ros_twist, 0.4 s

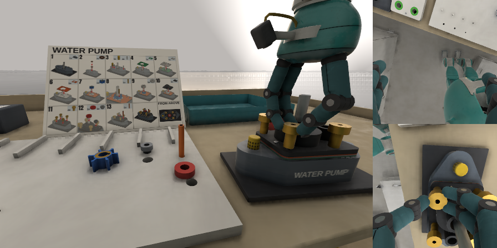R 309 -295 112, -1 0 -100, 96 -29 -1, 15, tips 0 -15 144, 12 18 146, -12 17 146. L 344 275 398, 0 0 -100, 0 -100 0, 126, tips 0 75 145, 12 -74 147, -12 -74 147. Base. Head -29 18. Camera 190 -45 185, 83 -45 -31, -48 -88 0

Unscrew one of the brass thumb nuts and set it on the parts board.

right_twist: {linear: {x: 0.001, y: -0.003, z: 0.004}, angular: {x: 0.02, y: 0.00, z: 2.19}}
right_gripper: {position: 0.001}
right_thumb: {thumb_x: 0.000, thumb_y: 0.000, thumb_z: 0.000}
right_index: {index_x: 0.000, index_y: 0.000, index_z: 0.000}
right_middle: {middle_x: 0.000, middle_y: -0.002, middle_z: -0.001}
left_twist: {linear: {x: 0.000, y: 0.000, z: 0.000}, angular: {x: 0.00, y: 0.00, z: 0.00}}
left_gripper: {position: 0.126}
left_thumb: {thumb_x: 0.000, thumb_y: 0.000, thumb_z: 0.000}
left_index: {index_x: 0.000, index_y: 0.000, index_z: 0.000}
left_middle: {middle_x: 0.000, middle_y: 0.000, middle_z: 0.000}
cmd_vel: {linear: {x: 0.000, y: 0.000}, angular: {z: 0.000}}
head: {pan: 0.00, tilt: 0.00}
